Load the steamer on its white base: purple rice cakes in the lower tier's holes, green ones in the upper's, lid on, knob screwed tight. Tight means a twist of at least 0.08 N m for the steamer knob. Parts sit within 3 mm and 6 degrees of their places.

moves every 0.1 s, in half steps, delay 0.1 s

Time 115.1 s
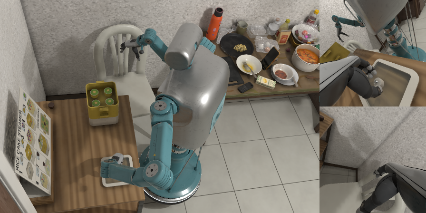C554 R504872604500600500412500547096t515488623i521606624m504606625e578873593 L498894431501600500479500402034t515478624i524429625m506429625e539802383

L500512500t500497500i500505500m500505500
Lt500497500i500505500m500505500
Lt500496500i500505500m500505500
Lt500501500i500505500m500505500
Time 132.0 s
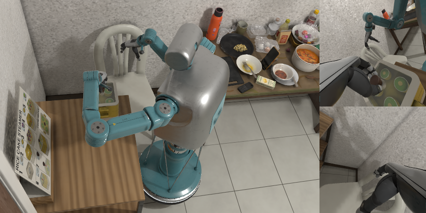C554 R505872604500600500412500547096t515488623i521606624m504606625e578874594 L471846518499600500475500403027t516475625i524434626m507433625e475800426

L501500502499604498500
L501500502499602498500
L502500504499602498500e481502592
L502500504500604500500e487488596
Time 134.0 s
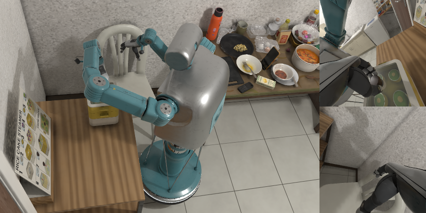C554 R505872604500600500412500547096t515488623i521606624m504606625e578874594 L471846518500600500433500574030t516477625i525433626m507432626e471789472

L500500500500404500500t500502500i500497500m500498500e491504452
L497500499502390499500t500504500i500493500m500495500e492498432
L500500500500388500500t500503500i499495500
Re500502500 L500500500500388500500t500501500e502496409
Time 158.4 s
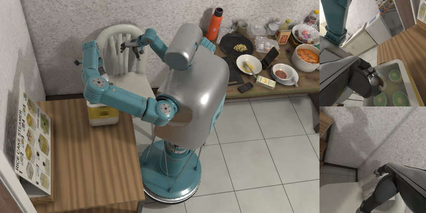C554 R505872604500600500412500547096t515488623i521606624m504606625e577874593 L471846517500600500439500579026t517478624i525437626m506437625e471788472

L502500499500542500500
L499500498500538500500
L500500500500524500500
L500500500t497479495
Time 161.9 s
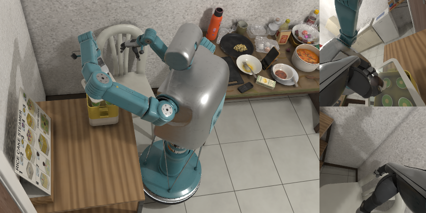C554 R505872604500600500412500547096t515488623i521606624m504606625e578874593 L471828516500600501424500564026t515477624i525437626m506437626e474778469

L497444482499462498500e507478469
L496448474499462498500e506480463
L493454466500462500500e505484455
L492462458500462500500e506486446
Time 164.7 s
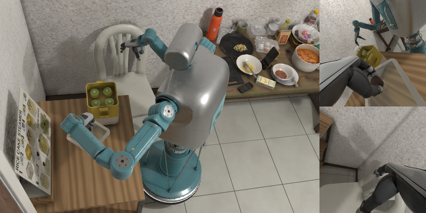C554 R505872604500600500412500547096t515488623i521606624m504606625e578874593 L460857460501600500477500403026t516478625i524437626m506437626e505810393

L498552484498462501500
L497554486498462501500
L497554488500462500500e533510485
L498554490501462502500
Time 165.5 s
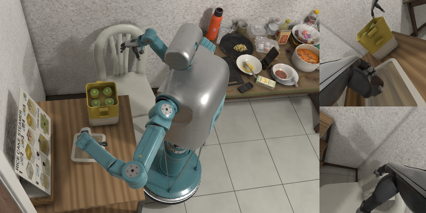C554 R505872604500600500412500547096t515488623i521606624m504606625e578874593 L459880456500600500533500406025t516478624i524437626m506437626e517816388

L501528497500468500500
L502516499500480500500
L500506500501490502500
hold
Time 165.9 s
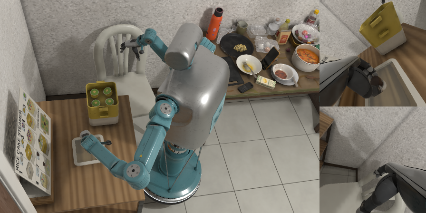C554 R505872604500600500412500547096t515488623i521606624m504606625e578874593 L459884455500600500548500413025t516477624i524437626m506437626e519815387

hold
hold
hold
Lt500479494
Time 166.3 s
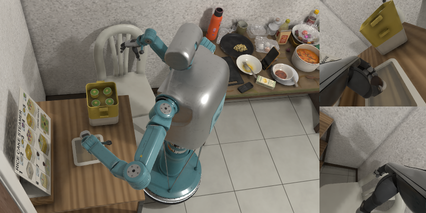C554 R505872604500600500412500547096t515488623i521606624m504606625e578874593 L459884455500600500549500413025t516477624i524437626m506437626e519815387

hold
hold
hold
L503516501498500501500
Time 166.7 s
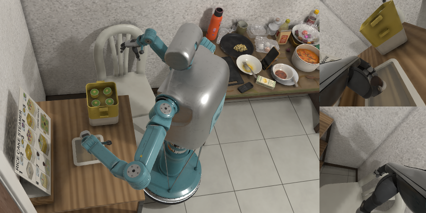C554 R505872604500600500412500547096t515488623i521606624m504606625e578874593 L459884455500600500549500413025t515478624i524437626m506437626e519815387

L504530500e486484502
L502528499499500503500
L500516500
L500506500
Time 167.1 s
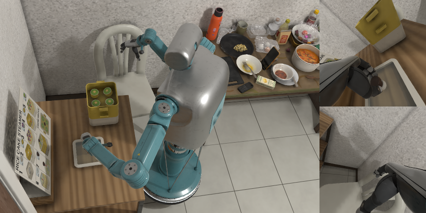C554 R505872604500600500412500547096t515488623i521606624m504606625e578874593 L459889455499600499549500413025t515478624i524437626m506437626e517813388

hold
hold
L500500500500498500500t501484496i499509497m500507497
Lt500495499i500503499m500502499
Lt500501500i500499500m500499500
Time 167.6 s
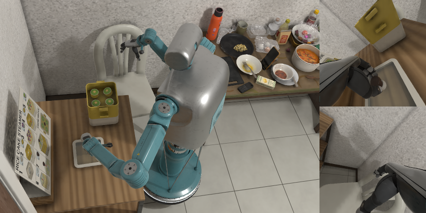C554 R505872604500600500412500547096t515488623i521606624m504606625e578874593 L459890455499600500549500413026t515478624i524437626m506437626e517813388

L500498500t500501500i499498500m500499500
Lt500501500i499498500m500498500
L500494500500504500500t500502500i500498500m500498500
L501484502499516503500t500505500i500493500m500493500
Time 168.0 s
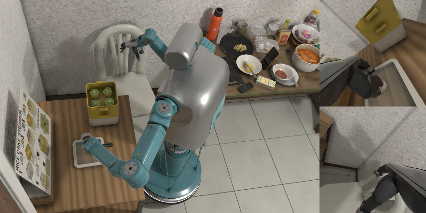C554 R505872604500600500412500547096t515488623i521606624m504606625e578874593 L459890455499600500549500413030t515480624i523434626m506434626e517813388

L501476502498528505500t500507500i500490500m500490500
L503482501499522503500t500503500
Lt500499500
Lt500497500
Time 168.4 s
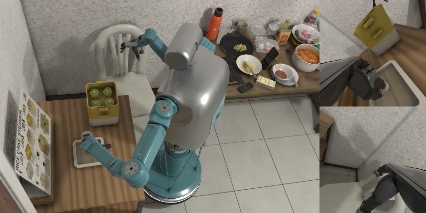C554 R505872604500600500412500547096t515488623i521606624m504606625e578874593 L460886455496600499536500407045t515485624i523425626m506425626e517813388

Lm501500500
hold
Lt500502501i500496501m500504498
Lt500512501i497486501m499518487
Lt500521500i495480500m499530467
Lt501522499i495476498m500526458
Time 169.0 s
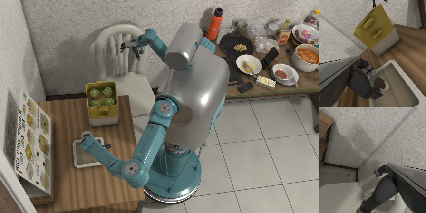C554 R505872604500600500412500547096t515488623i521606624m504606625e578874593 L459886455497600499536500407046t515486625i523419627m506431622e517813388

Lt500519497i494484497m501513464
Li496490498m501503484
Lt500506499m500502493
Lm500500496
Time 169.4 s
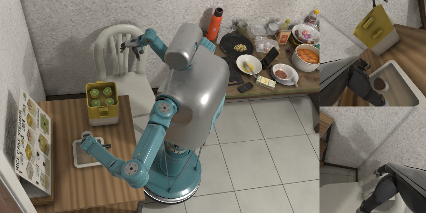C554 R505872604500600500412500547096t515488623i521606624m504606625e578874593 L460886455497600499536500407070t515510623i516395624m506456578e517813388

hold
hold
hold
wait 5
L500486500499516503500t500491501i500506501
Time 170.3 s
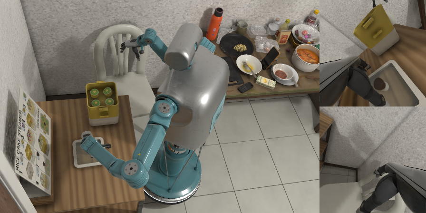C554 R505872604500600500412500547096t515488623i521606624m504606625e578874593 L459886455497600499536500407071t515512623i515396624m506456574e517813388

L501474502499532507500t500485501i500511501
L500466504499536507500t500485501i500512501
L502464504499536507500t500488500i500508499
L503458507499538507500t500494500i500508499
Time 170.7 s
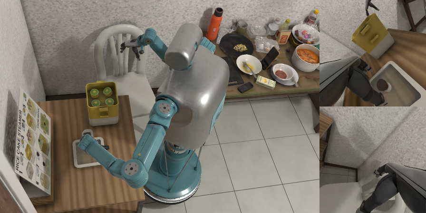C554 R505872604500600500412500547096t515488623i521606624m504606625e578874593 L459880456492600499516500401050t515497624i515408626m506456574e516813388

L505454511499538507500t500495500i500503500
L504450516500538506500t500498500
L506450519500538506500t500493500i500504500m500500499
L506452526502536506500t500499500i500502500m500501500
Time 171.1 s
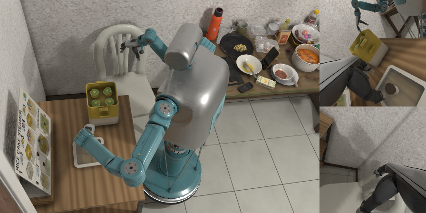C554 R505872604500600500412500547096t515488623i521606624m504606625e578874593 L460870459486599502487500401042t515492624i515412626m506456574e513812389

L508456529502536506500t500496500i500503500
L509460533502538506500t500502500i499500500m500500501
L511462537503538507500
L510466539503536507500
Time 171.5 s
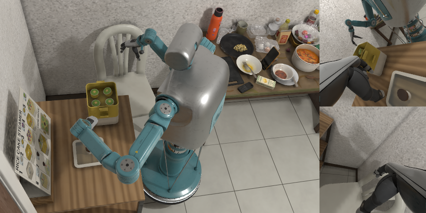C554 R505872604500600500412500547096t515488623i521606624m504606625e578874593 L462862464483598507463500407037t515489624i515416626m506457574e509810391

L510470541504536505500
L512474545504538505500i501500500
L513476547504538505500
L513480549504538505500
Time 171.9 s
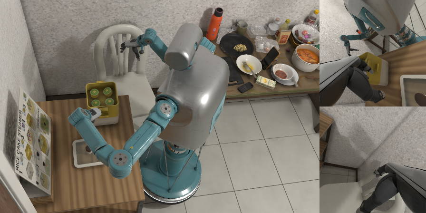C554 R505872604500600500412500547096t515488623i521606624m504606625e577874593 L464854475481597515436500423040t515491624i515415626m506456575e498806397

L511482549506536504500
L511486549506536504500e459478536
L511488549506536504500e459476538
L512490551506538504500e460478544
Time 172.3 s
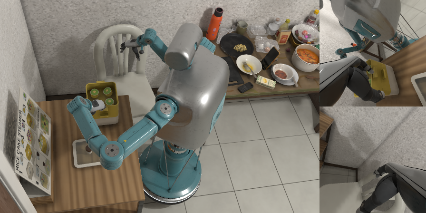C554 R504871604500600500412500547096t515488623i521606624m504606625e578873593 L467851486484596524418500443040t515491624i515416626m506456575e489802405

L512494551508538503500e461484546
L512496551508536503500
L512498551507536501500
L510498552507538501500
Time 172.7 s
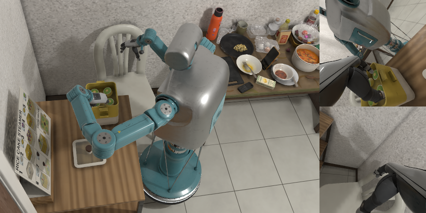C554 R505872604500600500412500547096t515488623i521606624m504606625e577874593 L470849497489594533405500468040t515491624i515416626m506456575e481799416

L510500552507538501500
L511502554507536501500
L511504554507536501500
L510506552509536501500e474494569
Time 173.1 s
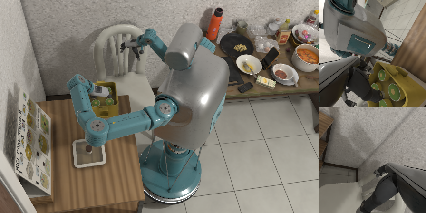C554 R505872604500600500412500547096t515488623i521606624m504606625e577874593 L472849507497592538400500492040t515491624i515416626m506456575e475798426

L510508552508538499500
L511510549508538499500
L511512547508536499500
L507512543506536500500
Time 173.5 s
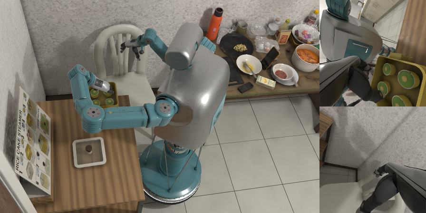C554 R505872604500600500412500547096t515488623i521606624m504606625e578873593 L475851519510590543402501521040t515491624i515416626m506456575e470799442

L506514536506536500500
L505512528507534497500
L503512518506532498500e497508546
L500510511504520498500e498500533
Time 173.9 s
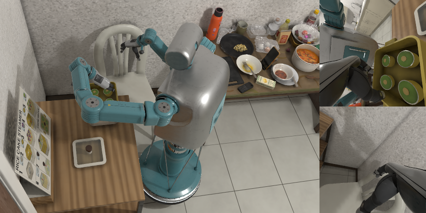C554 R505872604500600500412500547096t515488623i521606624m504606625e578873593 L477853527523587543411500546040t515491624i515416626m506456575e468802455

L500504504502510499500e500500515
L500500500
hold
hold
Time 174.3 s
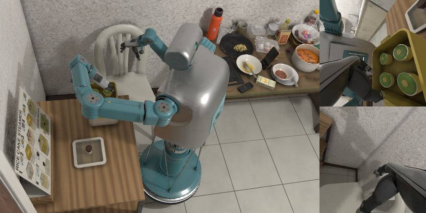C554 R505871604500600500412500547096t515488623i521606624m504606625e578873593 L477854528528586542417500555040t515491624i515416626m506456575e468802460

hold
hold
L500522500t500495500i500504500
L500544500
L500546500i500504500
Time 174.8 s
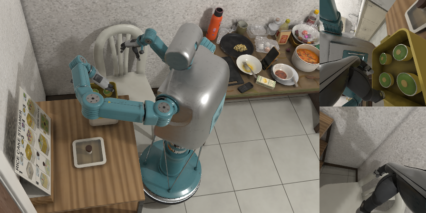C554 R505872604500600500412500547096t515488623i521606624m504606625e578873593 L477856528528586542416500555039t515490624i515416626m506456575e468803460

L498534501t500496500i500505500
L500522500i500505500
L500514500t500497500i500505500
Lt500496500i500505500
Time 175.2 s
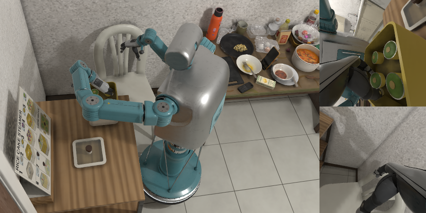C554 R505872604500600500412500547096t515488623i521606624m504606625e578874593 L477864528528586542416500555030t515485624i516422626m506456575e468808460

Lt500496500i499500500
Lt500496500
Lt500496500
Lt500499500i501503500
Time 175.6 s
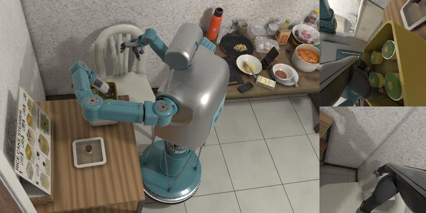C554 R505872604500600500412500547096t515488623i521606624m504606625e578874593 L477865528528586542416500555026t515480625i515423626m506456575e468808460

Lt500495499i501509499m500500498
Lt500491498i501513498m500500497
Lt500489498i501513498m500500497
Lt500488498i501514498m500500497
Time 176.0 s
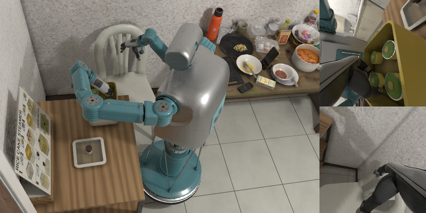C554 R505872604500600500412500547096t515488623i521606624m504606625e578874593 L477865528528586542416500555024t515479624i515425625m506456572e468808460

Lm500500497
Lt501489498m500500497
L500494500m500500497
L500488500e500486500
L500480500m500500497
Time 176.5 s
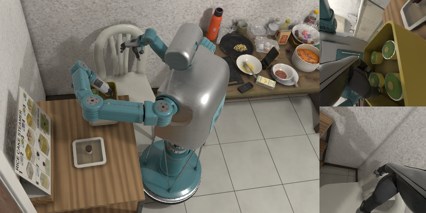C554 R505872604500600500412500547096t515488623i521606624m504606625e578873593 L477864528528586542416500555024t515480624i515426626m506456568e468807460

L500472500499500503500
L501458502495506513500m500500497
L502446504489510522500
L502444506487512527500m500499498
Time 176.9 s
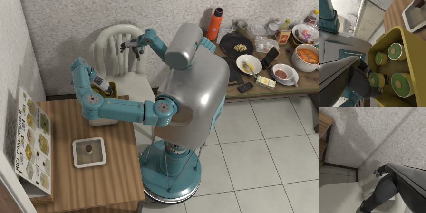C554 R504872604500600500412500547096t515488623i521606624m504606625e578873593 L477857528523589539418496557024t516480624i515426626m506456565e468800461

L502450506489512526500e508446525
L500466504492508518500
L501484502
L500494500
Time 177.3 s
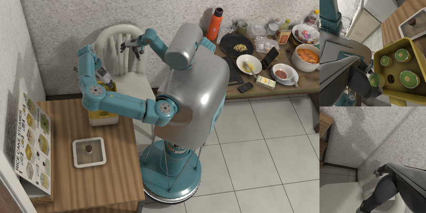C554 R505872604500600500412500547096t515488623i521606624m504606625e578874593 L476848529511594531423488563024t516480624i515426626m506455564e469793465

L500498500
hold
hold
hold
L502528499
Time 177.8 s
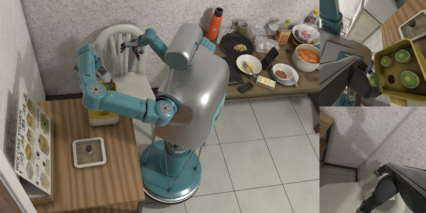C554 R505872604500600500412500547096t515488623i521606624m504606625e578874593 L476848529511594531423488563024t516480624i515426626m506455564e469793465

L504554498
L504566498
L502560499e497524503
L500546500
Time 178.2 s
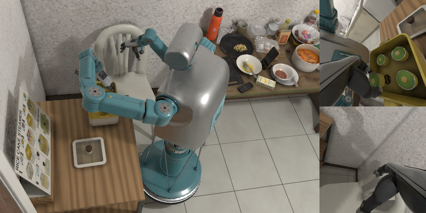C554 R505872604500600500412500547096t515488623i521606624m504606625e578874593 L477857529511594531423488563024t516480624i515426626m506455564e468798465

L500532500
L500520500
L500514500
L500508500
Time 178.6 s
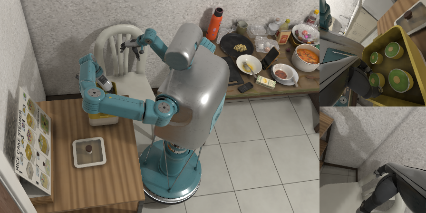C554 R505872604500600500412500547096t515488623i521606624m504606625e578874593 L477865529511594531423488563024t516480624i515426626m506455564e468801465

hold
hold
Lt500494499i501506499
Lt501500500i500501500
Lt500501500i500499500
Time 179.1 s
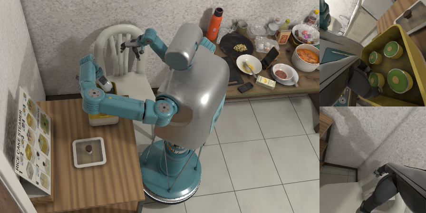C554 R505872604500600500412500547096t515488623i521606624m504606625e578874593 L477866529511594531423488563024t515479624i515425626m506455564e468801465

Lt500502500i500499500
L500498500t500502500i500498500
L500494500500498500500t500503500i500498500
L499478498496486502500t500508500i500492500m500501504
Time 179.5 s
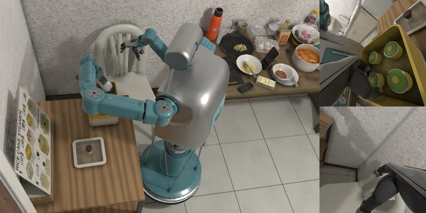C554 R505872604500600500412500547096t515488623i521606624m504606625e578874593 L477865529511594531423488563027t515481624i515423626m506455564e468801465

L500460496494472502500i501494500m500500506
L499444487494466502500m500500506e502462469
L497434477494464500500m500500506
L493432462493464499500m500501505
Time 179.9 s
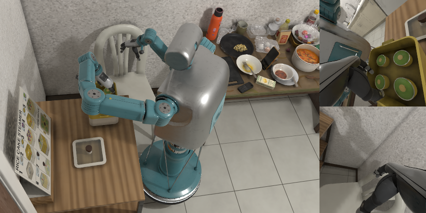C554 R505872604500600500412500547096t515488623i521606624m504606625e578874593 L476856527503596529412489547037t515488624i515417626m506456569e468797461

L489440453493468499500
L493464466496480500500
Lm500500501
hold
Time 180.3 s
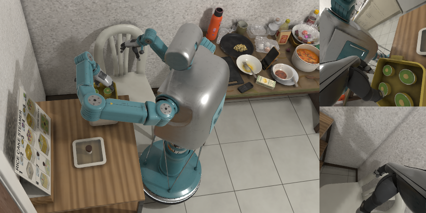C554 R505871604500600500412500547096t515488623i521606624m504606625e578874593 L475846519498597526405490529037t515489624i515416626m506457574e470791450

Li500501499
hold
Lt500503500i500497500m500500504
Lt500509501i503491501m499498520
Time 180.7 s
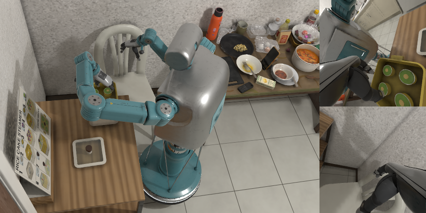C554 R505872604500600500412500547096t515488623i521606624m504606625e578874593 L475846519499597526405491529037t515489624i516418625m506457574e470791450

Lt500517501i505483501m499478542
Lt500517499i507484499m500445545
Lt500514498i506490499m501446530
Lt500508498i504494498m501460510
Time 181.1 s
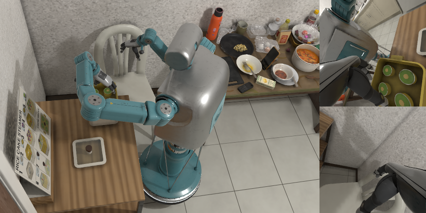C554 R505872604500600500412500547096t515488623i521606624m504606625e578874593 L475846519499597526405491529086t515508624i522400626m506413625e470791450

Lm501481500
hold
hold
hold
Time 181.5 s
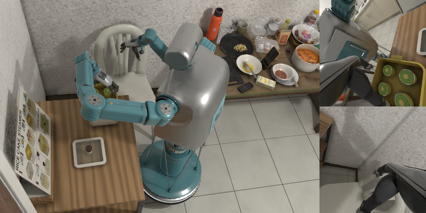C554 R505872604500600500412500547096t515488623i521606624m504606625e578874593 L475846519499597526405491529096t515512623i524398626m506394625e470791450

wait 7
L495500483497484499500t500496501i500499499m500501500
L491500463493470499500t500488502i500504500m500507500e507494454
L488502444493464499500t500483501i500509500m500512500e511498437
L485504433493464499500m500512500e518502428
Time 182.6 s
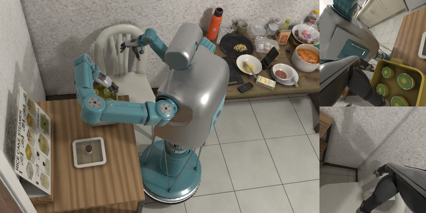C554 R505872604500600500412500547096t515488623i521606624m504606625e578874593 L474846514496597522402492516089t515505624i523403627m506398625e471791442

L482506425493464499500t500490500m500512500e523506419
L480508420493466499500t500494500i500505499m500512500e526514420
L480512420494466496500t500492500i500509499m500512500e530516425
L480516420494464496500i500510500m500505500
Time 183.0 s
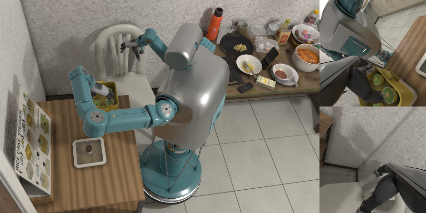C554 R505871604500600500412500547096t515488623i521606624m504606625e578874593 L470848497492598516401493490065t515492624i524410626m506414625e477793425

L481518421494464496500i500504500m500505500
L479522422494464496500t500501500m500501500
L481526421493466494500t500497500i500501500m500503500
L482530423493466494500t500499500m500501500
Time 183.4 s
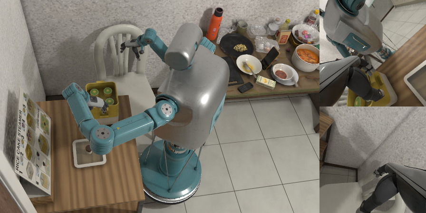C554 R505872604500600500412500547096t515488623i521606624m504606625e578874593 L466851482491599511406495467054t515487624i524417626m506419625e483797413

L481536428493464494500t500498500i500501500m500501500
L480544430494464496500t500494499i500503499m500504499
L482552436496464495500t500499500i500501500m500501500
L485560443496466495500t500501500i500502500m500499500
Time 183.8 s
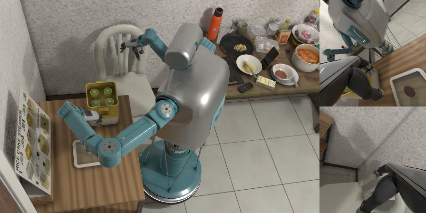C554 R505872604500600500412500547096t515488623i521606624m504606625e578874593 L462859466493600505418497443050t515485624i523419625m506421625e492803403

L488564455496466495500
L492566469497464493500
L495558483497466493500
L497544493498470496500
